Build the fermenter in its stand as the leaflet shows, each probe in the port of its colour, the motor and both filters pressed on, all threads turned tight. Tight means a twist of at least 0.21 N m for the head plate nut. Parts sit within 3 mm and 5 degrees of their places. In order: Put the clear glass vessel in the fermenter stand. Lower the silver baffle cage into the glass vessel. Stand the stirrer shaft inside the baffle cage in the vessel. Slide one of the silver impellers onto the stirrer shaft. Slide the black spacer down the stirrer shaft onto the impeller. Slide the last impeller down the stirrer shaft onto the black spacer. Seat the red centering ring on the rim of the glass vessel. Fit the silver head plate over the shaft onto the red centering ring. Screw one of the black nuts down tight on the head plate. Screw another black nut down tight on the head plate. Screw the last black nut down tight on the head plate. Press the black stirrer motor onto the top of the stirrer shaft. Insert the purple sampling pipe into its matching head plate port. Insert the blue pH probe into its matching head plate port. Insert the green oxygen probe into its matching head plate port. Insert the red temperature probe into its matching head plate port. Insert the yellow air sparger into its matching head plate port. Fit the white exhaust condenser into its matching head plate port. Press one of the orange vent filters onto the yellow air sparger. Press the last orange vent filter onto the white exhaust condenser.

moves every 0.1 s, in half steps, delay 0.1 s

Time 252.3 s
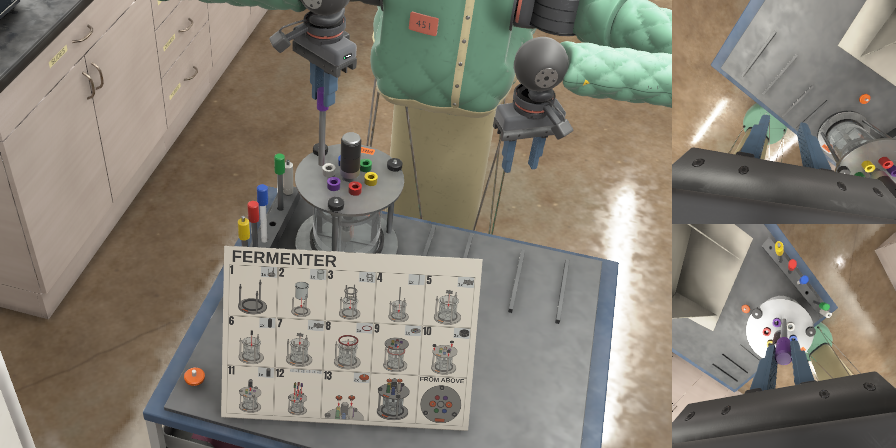C543 R497727574500600500432500574020e398700647 L584754562500600500402500479040e707719579

R510528499
R499520504
R497510505
R499502502
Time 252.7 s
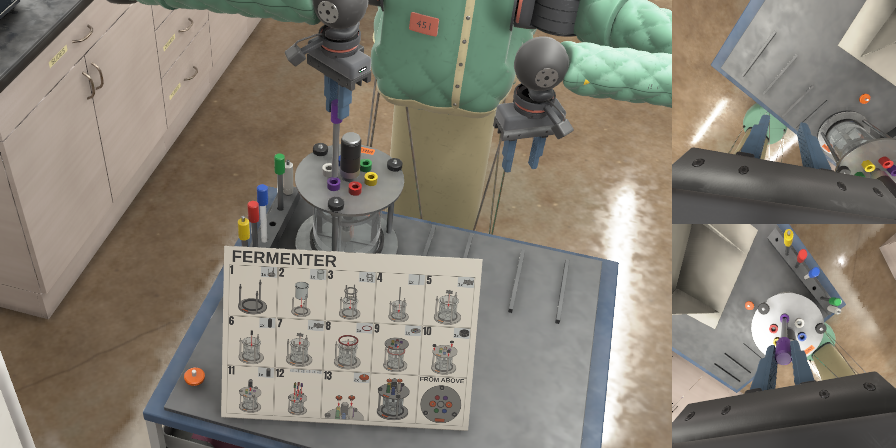C543 R501733572500600500432500574020e400702643 L584754562500600500402500479040e707719579

R501500502
hold
hold
hold
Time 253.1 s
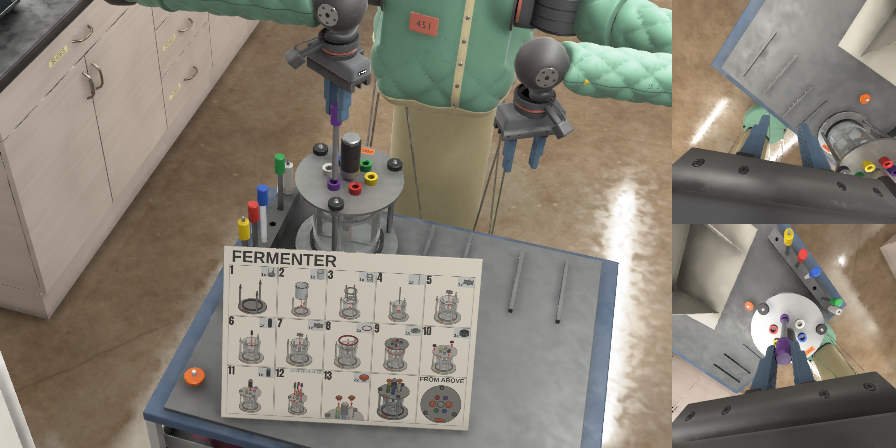C543 R501733572500600500432500574020e400702643 L584754562500600500402500479040e708719579

hold
hold
R497496505
hold
R497498503
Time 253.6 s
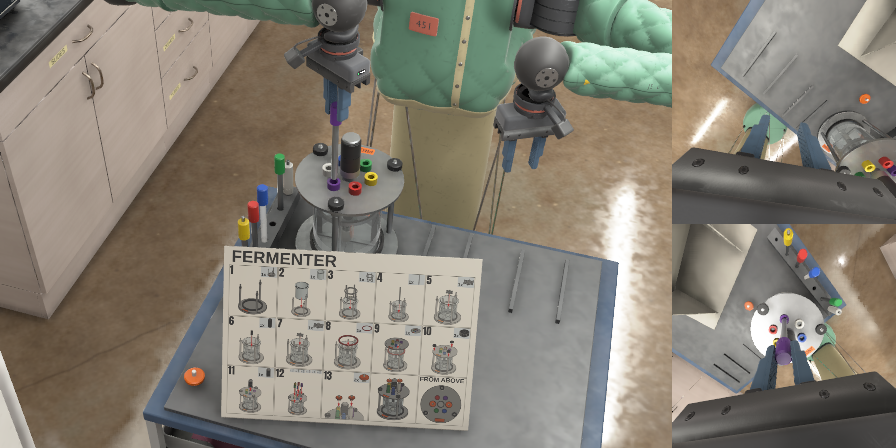C543 R501733572500600500432500574020e400702643 L584754562500600500402500479040e707719579

hold
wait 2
R499500504
R500504506
R499508504
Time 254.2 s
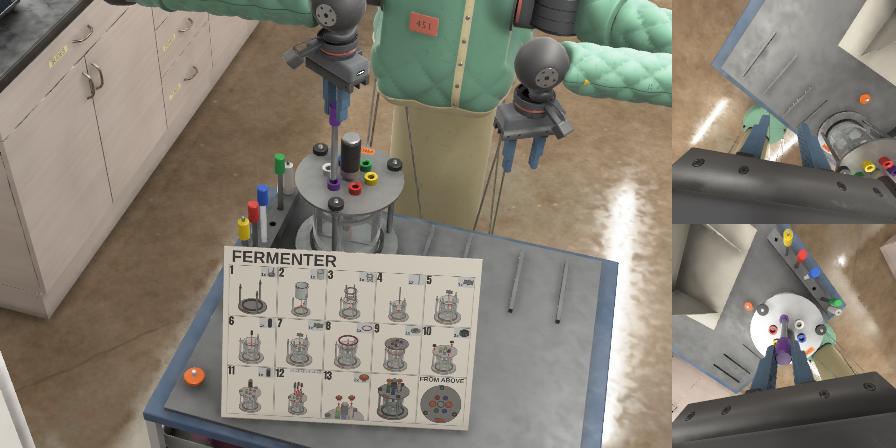C543 R501734572500600500432500574020e399702644 L584754562500600500402500479040e707719579

R499512502
R499516502
R499522504
R499540504
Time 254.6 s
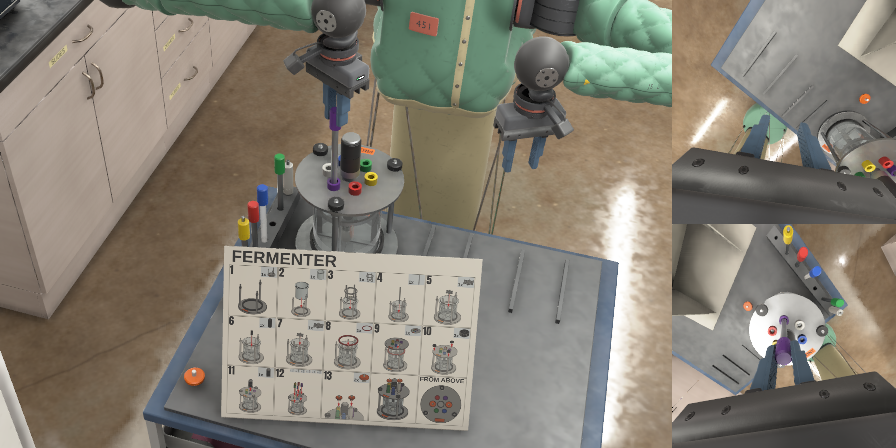C543 R501737572501600500432500574020e399704644 L584754562500600500402500479040e707719579

R499558502
R499572502e496534493
R499576502
R499570504
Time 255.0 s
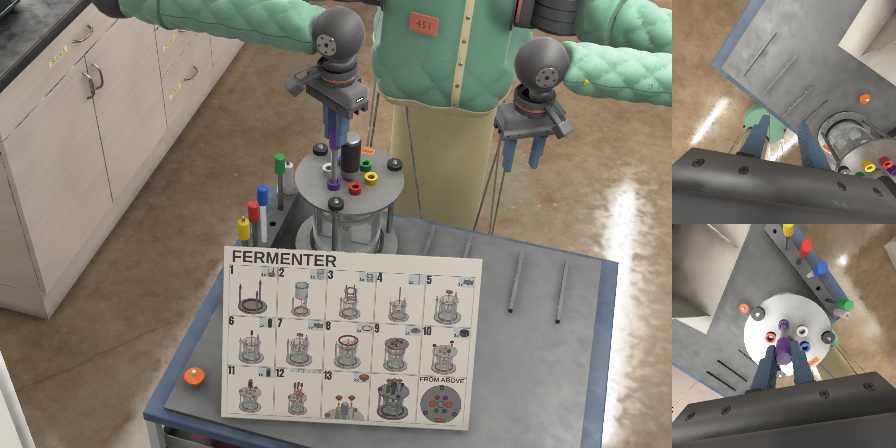C543 R501751572500600500432500574020e397711643 L584754562500600500402500479040e707719579

R499562504
R499548502
R499534504
R499522504
